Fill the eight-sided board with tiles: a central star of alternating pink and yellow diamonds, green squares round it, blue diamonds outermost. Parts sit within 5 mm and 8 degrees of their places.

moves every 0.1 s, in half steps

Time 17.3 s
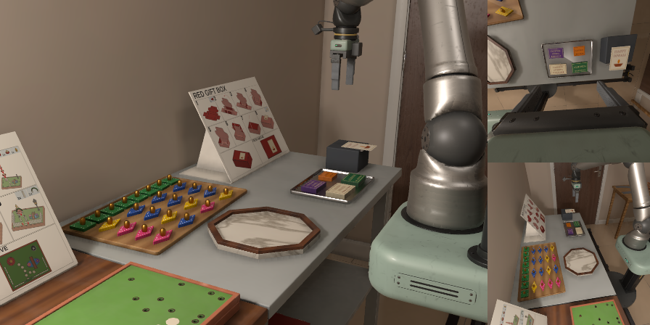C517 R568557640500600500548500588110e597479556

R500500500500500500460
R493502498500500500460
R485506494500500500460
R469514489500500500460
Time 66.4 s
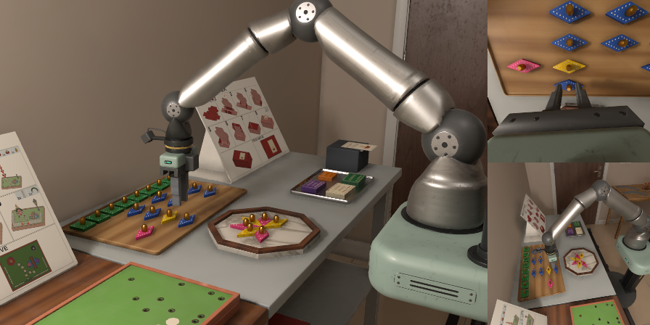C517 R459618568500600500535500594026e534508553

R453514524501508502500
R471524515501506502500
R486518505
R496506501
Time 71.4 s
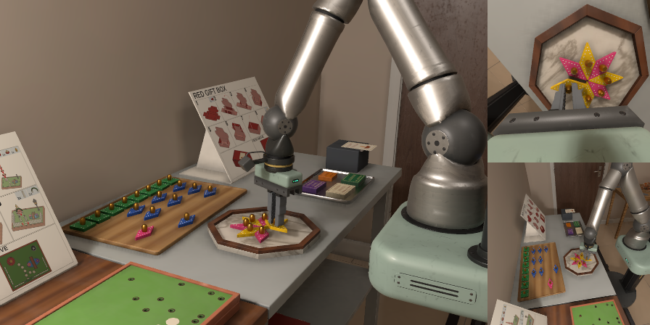C517 R518622545499600500438500578012e561484549

R500520500
R497516500
R497512500
R497506500
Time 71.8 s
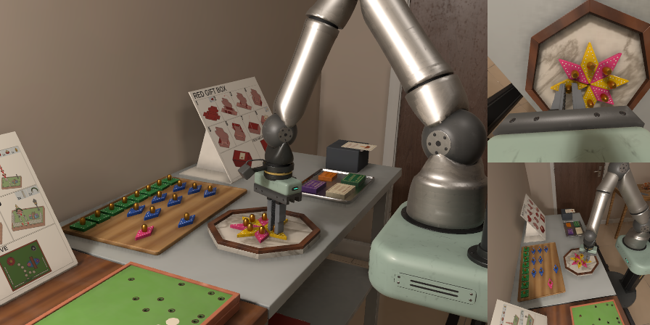C517 R518626544499600500438500578012e558486550

hold
hold
R498500501500500500514
hold
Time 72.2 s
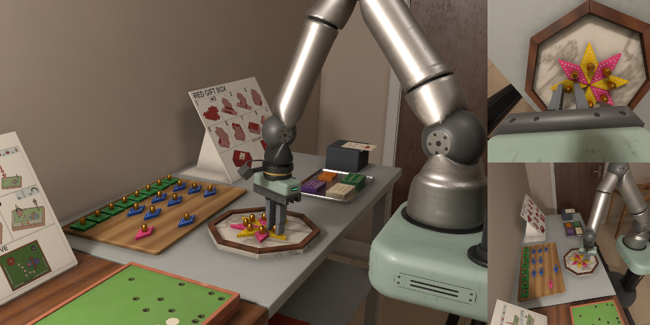C517 R517626545499600500438500578026e558486550

hold
hold
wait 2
R500484500
R500466500
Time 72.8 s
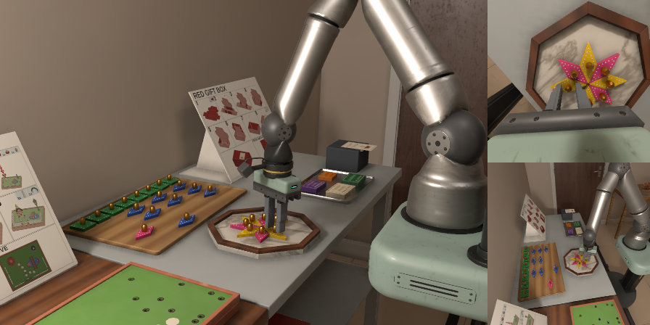C517 R517624545499600500438500578026e559486550

R490462500500506500500
R476468501500514500500
R453482501500522500500
R432494500500528500500
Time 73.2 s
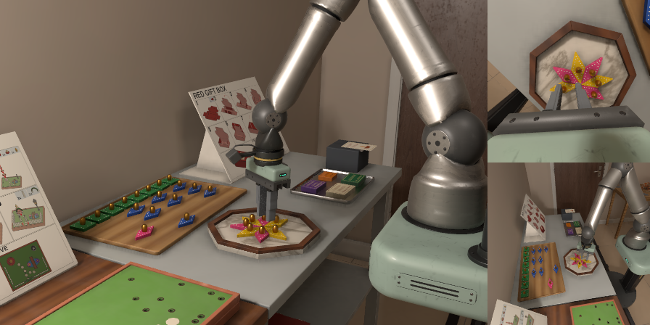C517 R512618545499600500446499584026e561484548

R414500501499530498500
R408500503500530500500
R404500504500530500500
R403500502500530500500e448540505
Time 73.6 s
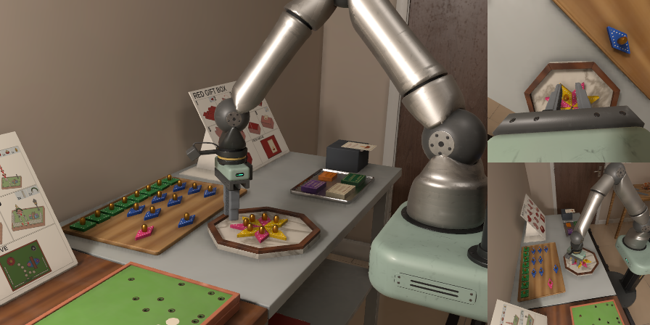C517 R489618545500600500469500595026e550490549

R404500504500530500500
R406500502500530500500
R404500501501530502500
R403500502501530502500
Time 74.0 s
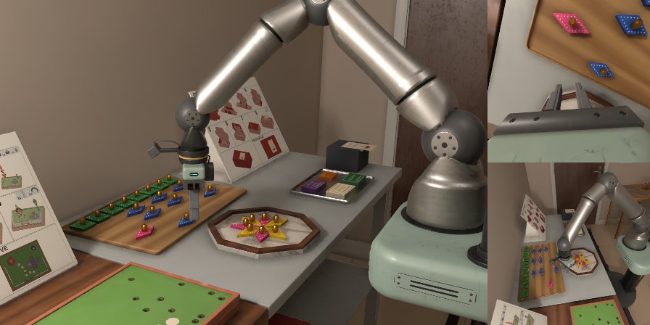C517 R468618546500600500492500600026e539499548

R404500504500530500500
R406502502500530500500
R413500502501528502500
R423502502501528502500
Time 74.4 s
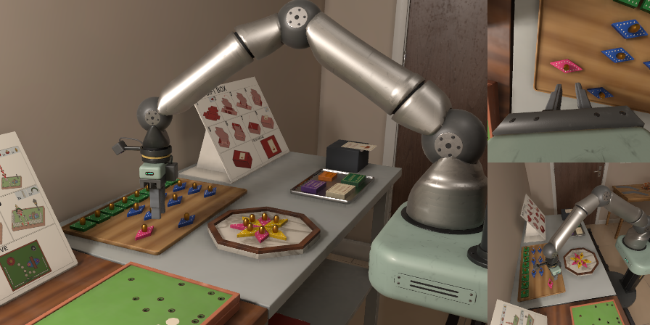C517 R449618546500600500514500599026e527511545

R444514503501524502500
R467524500500518500500
R486516501500510500500
R496506501
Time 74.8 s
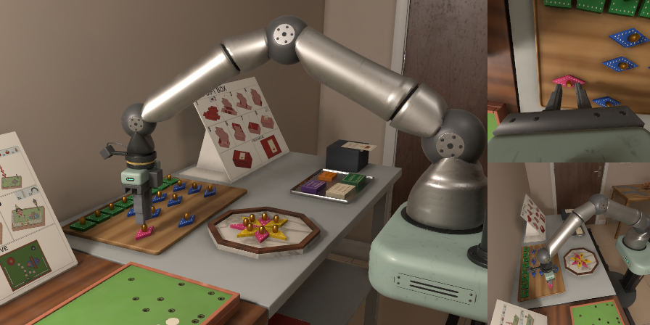C517 R442622547501600500526500597026e521519542

hold
hold
hold
R500516500
R500532500
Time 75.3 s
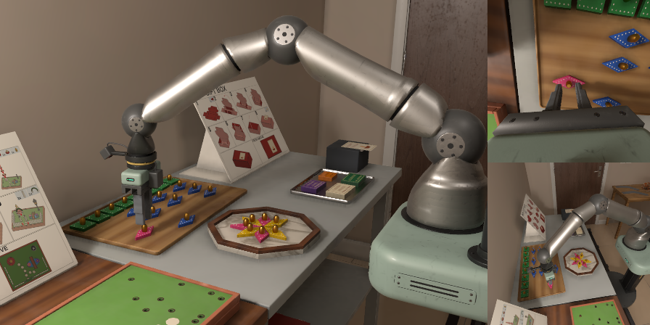C517 R442623547500600500526500597026e520520542

R500532500
R500520500
R500510500
hold
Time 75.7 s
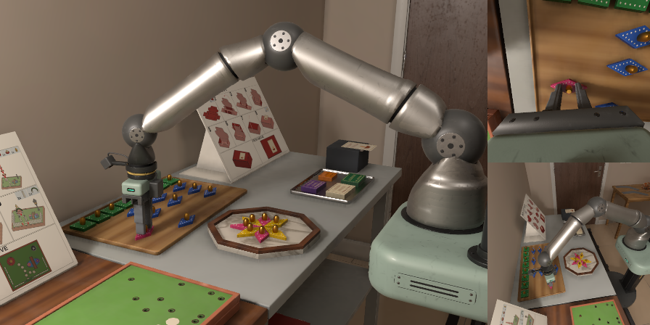C517 R442628547500600500525500597026e519522543

R502500499
R502500499498500501474
R500500500
hold
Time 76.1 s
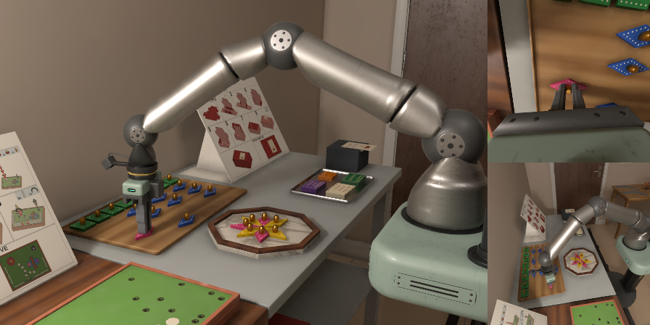C517 R442628547500600500525500597012e519522543

hold
hold
hold
R500486500
R503474500500502500500
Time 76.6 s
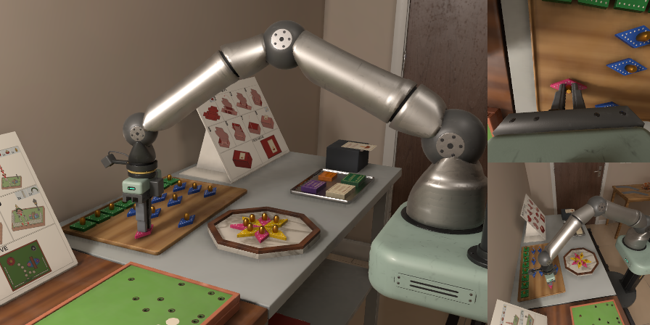C517 R442627547500600500525500597012e520521543

R511464501500510500500
R522462503500518500500
R544464504500528500500e532448503
R564470504500534500500e542438502
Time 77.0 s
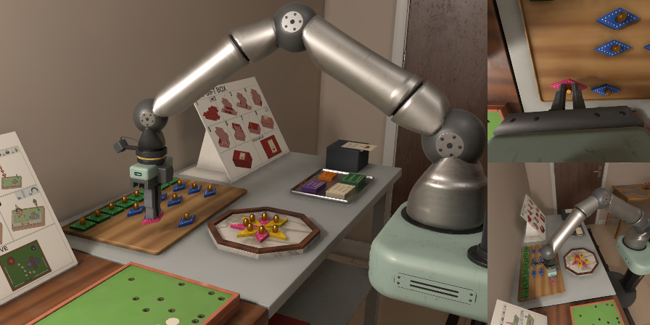C517 R447619547499600500538500592012e525513543

R578482503500536500500
R586494504499536498500
R589500504499536498500
R591500506500536497500
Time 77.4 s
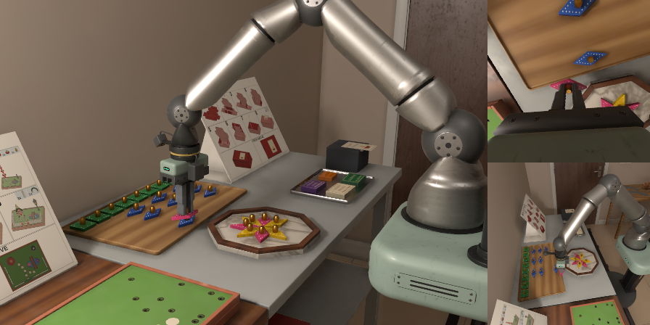C517 R468617548499600500565501576012e535499542

R589500504500536500500
R589500507500536500500
R589500507499536498500
R588500505499536498500
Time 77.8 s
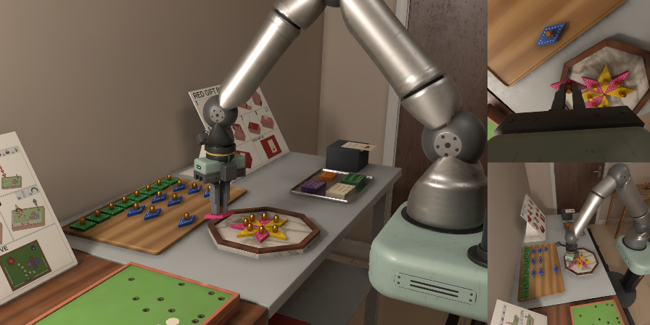C517 R488617549499600500583501556012e544490539

R589500504500536500500
R589500504500536500500
R588500505499536498500
R586500507499536498500
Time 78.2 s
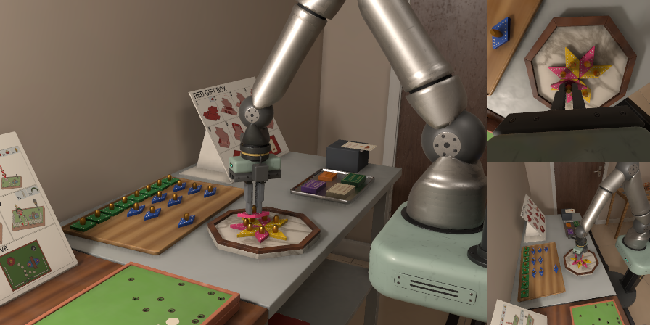C517 R507617550499600500595501531012e553483536

R582500505500536500500
R572502505502534499500
R551512504500530497500
R530520502500522500500
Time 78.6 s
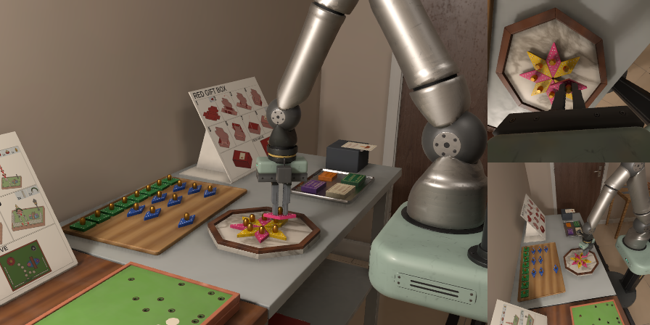C517 R521619551500600500600500507012e559479534

R513516500500512500500
R504504499
hold
R500500500
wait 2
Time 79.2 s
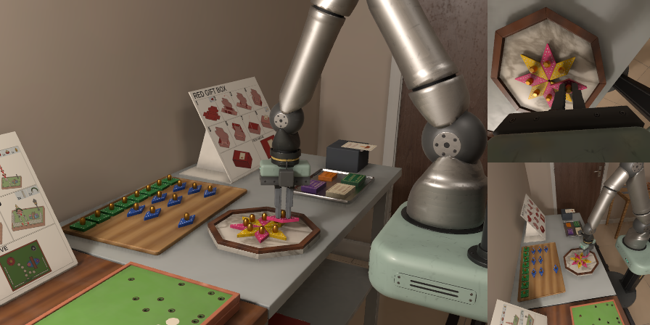C517 R522620551500600500600500503012e558480534

hold
R500512500
R500524500
R498526501
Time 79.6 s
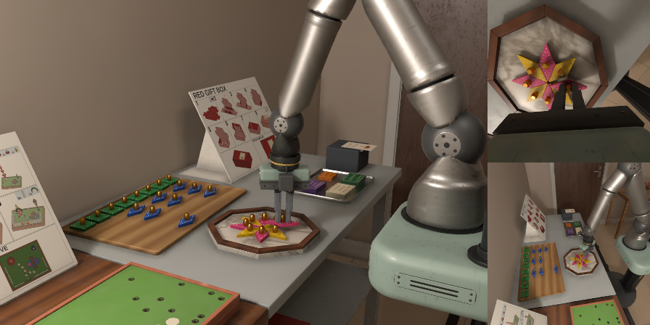C517 R522623551500600500600500504012e556481535

R498520501
R497516500
R494514499
hold
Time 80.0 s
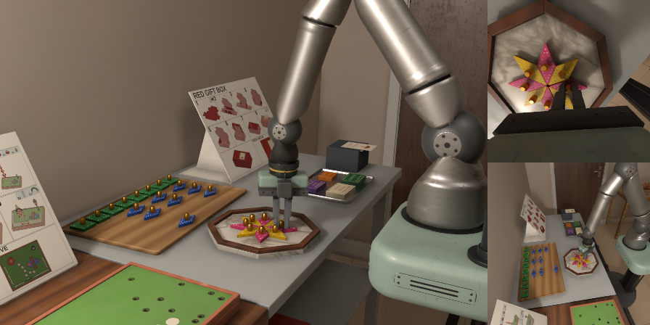C517 R521627551500600500600500504012e552484537

R498502501
hold
hold
R498502501500500500514
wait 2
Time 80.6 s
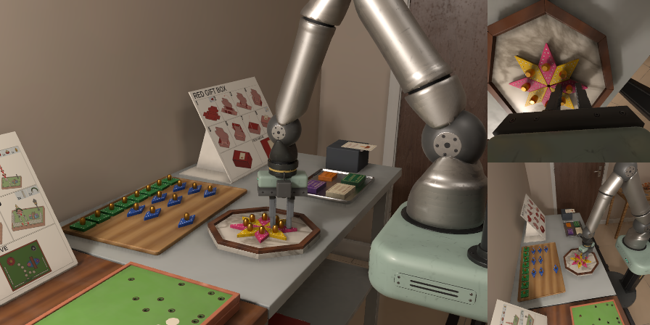C517 R521627551500600500600500504026e552484537

hold
hold
hold
R500492500
R500482500
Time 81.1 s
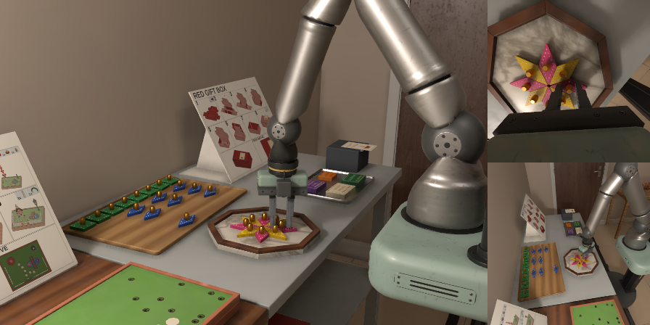C517 R521626551500600500600500504026e552484537

R500478500
R498476501
R491472505501494502500e523488497
R476470511504486502500
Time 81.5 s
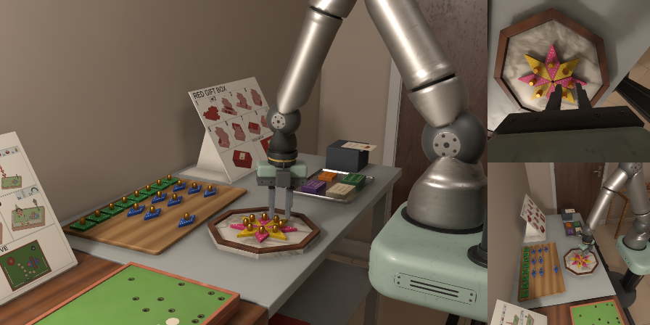C517 R520620552499600501600501507026e557481535

R450482521504480502500
R426494529504476502500
R411500536504474502500
R404500539505472504500
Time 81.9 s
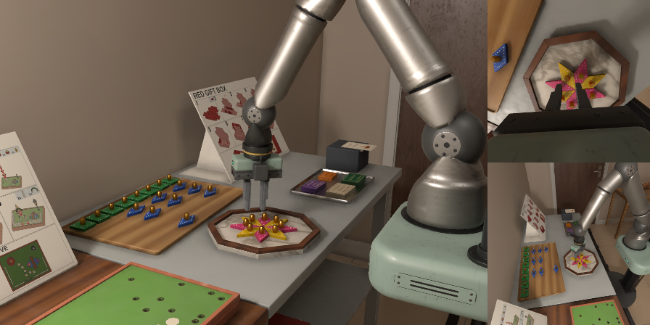C517 R503618559497600504597502525026e553483537

R401502542505472504500
R401500542505474504500
R399500540506474505500
R399500540506472505500
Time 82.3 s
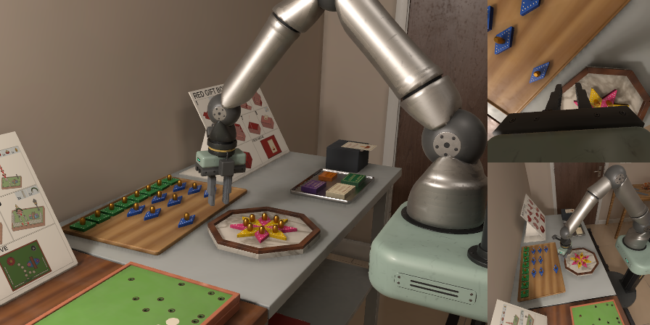C517 R484618567494600506591503542026e544492542

R401500542505472504500e465550533
R401500542505474504500
R401500542506474505500
R399500540506474505500
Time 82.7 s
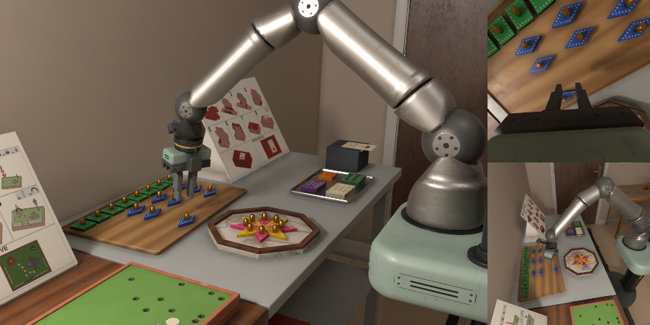C517 R459618577490599509578503562026e535504549

R401500542505474504500
R401500542505472504500
R399500540506472505500
R401500542505474506500
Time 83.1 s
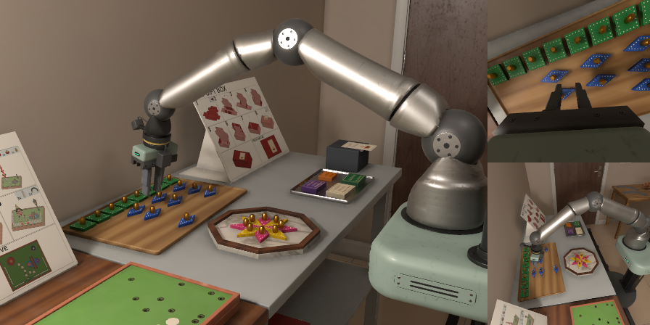C517 R440618585486598510566502575026e525521553

R408500538505474506500
R420502534506476505500
R442508523505478504500
R463518514504482502500
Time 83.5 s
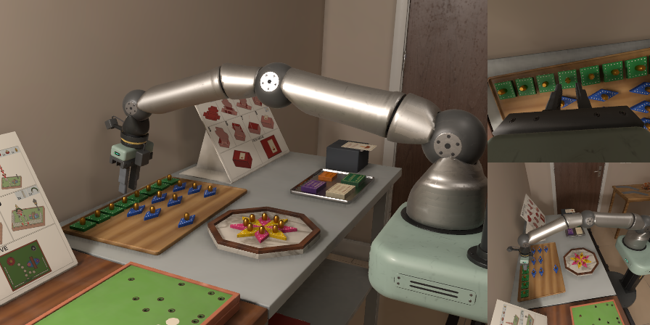C517 R423620592481598510549500587026e517544554

R481514508502490503500
hold
hold
hold
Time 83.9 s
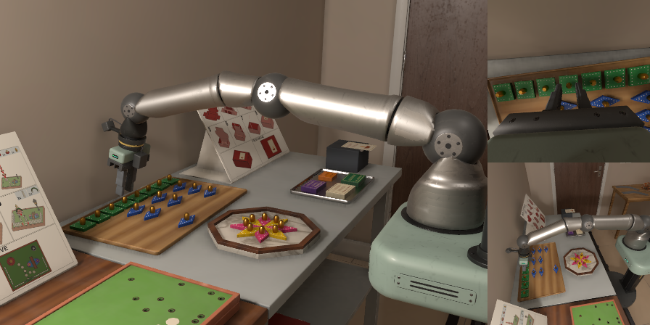C517 R421621593480597510547500588026e515550553

hold
R498516501
R498532501
R498532501
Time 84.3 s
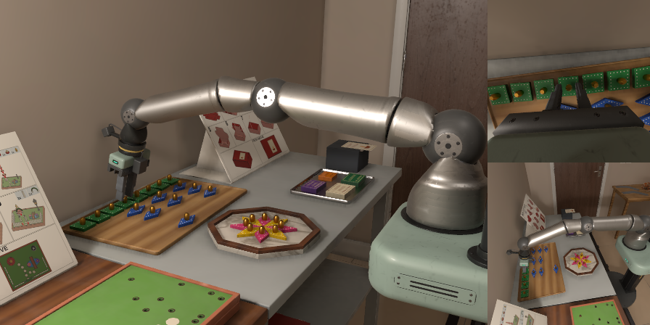C517 R421625593480597510547500588026e515552553

R498518501
R500508500
hold
hold
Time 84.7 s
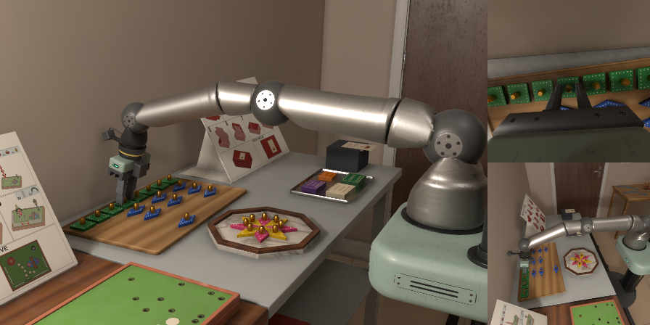C517 R421627593480597510547500588026e515554553

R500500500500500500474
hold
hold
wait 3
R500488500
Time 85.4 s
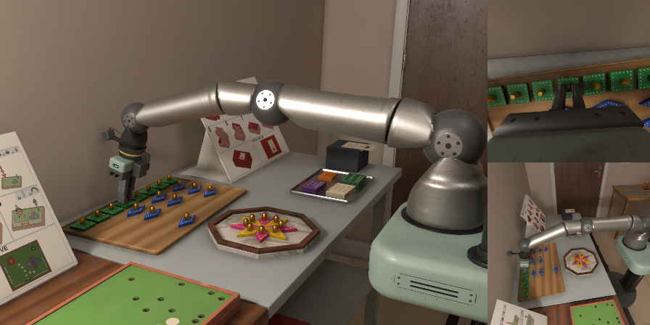C517 R421627593480597510547500588012e515554553

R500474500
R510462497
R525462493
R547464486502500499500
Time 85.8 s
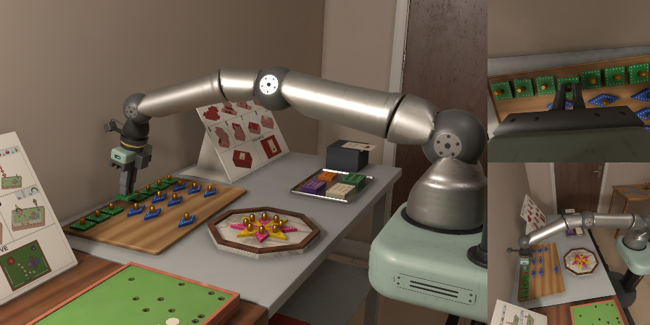C517 R423620592480597511547500588012e517543554

R567472478500500497500
R583482473e554388511
R595494469499500496500e558398506
R600500466e553410497
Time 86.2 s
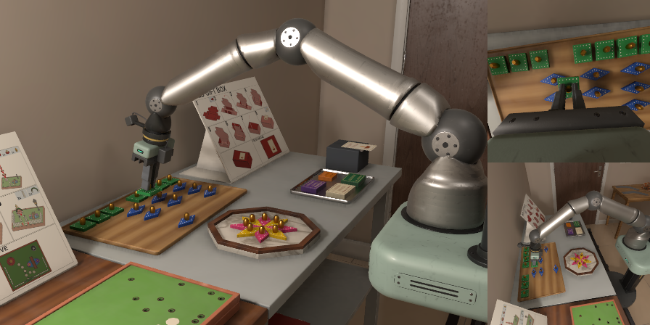C517 R440616587481597511547499588012e528518556

R600502466e551422491
R599502468500502497500e550430486
R599502468
R598502467499500496500
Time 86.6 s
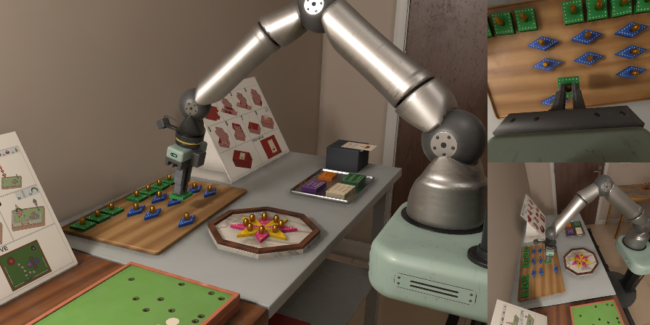C517 R459616581482598512548498588012e540502553

R598502470
R598500470499500496500
R597500468
R597500468500500497500
